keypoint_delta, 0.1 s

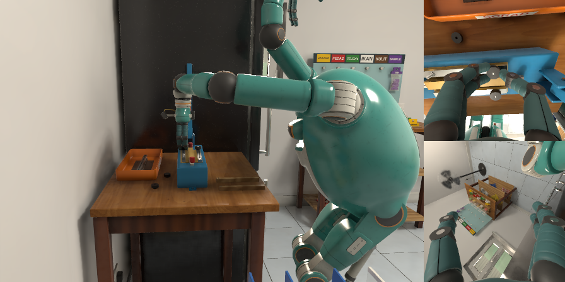R 389 -243 1413, 55 71 43, -73 66 -16, 126, tips 0 -75 146, 12 74 147, -12 74 147. L -106 283 1207, 0 100 0, 4 0 100, 14, tips 0 16 144, 12 -15 146, -12 -14 146. Base. Camera 381, 0 21 98, 100 -1 0

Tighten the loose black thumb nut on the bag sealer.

R500500500t500500500 L499499500511500483493500517t500486494i500511496m500510496 B500500500
